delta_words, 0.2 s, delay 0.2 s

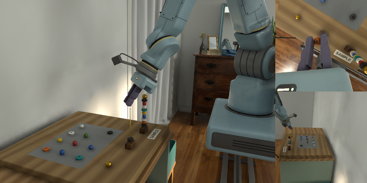R -26 208 662, -52 84 -16, -29 0 96, 14. Base. Camera 1144, 0 26 96, 100 -1 0

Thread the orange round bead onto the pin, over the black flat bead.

R right 4 down 6 near 1 tipaway 0 close 4 B500500500
